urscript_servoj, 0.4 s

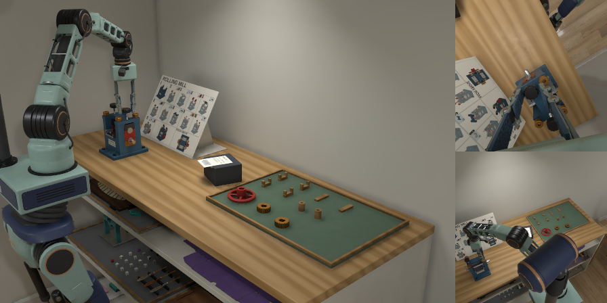R joints -40 38 -4 75 3 67 143, 492 360 212, 0 0 -100, -96 29 0, 40. Torso joints 420. Base. Camera -519 -1542 830, 59 72 -36, 77 -63 -1
servoj([-0.7041, 0.6649, -0.0706, 1.3087, 0.0506, 1.1668, 2.4943])
rq_move(180)
set_torso([0.420])
set_base([0.000, 0.000, 0.0000])

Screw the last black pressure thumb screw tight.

servoj([-0.5712, 0.6719, 0.1436, 1.3029, -0.0940, 1.1738, 1.7027])
